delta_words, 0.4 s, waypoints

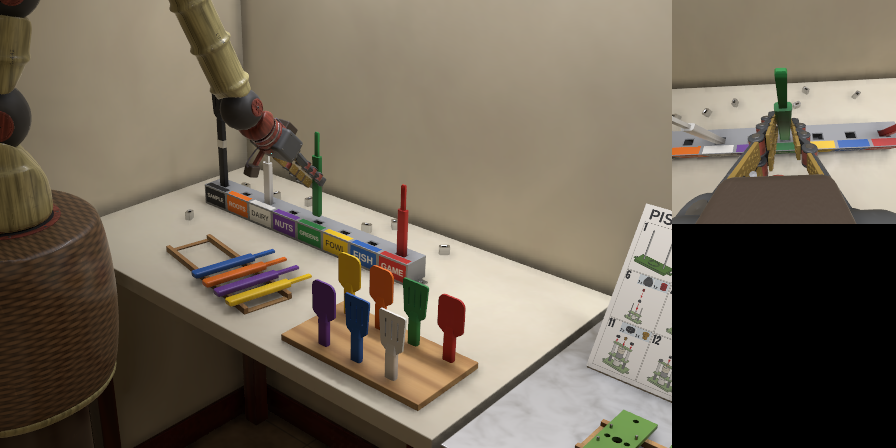R -51 726 1837, 48 71 51, 73 0 -69, 21. Base. Camera 889, 0 42 91, 100 0 0

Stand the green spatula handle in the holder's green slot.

R right 1 down 10 away 3 tipnear 1 ccw 1 close 21 B500500500
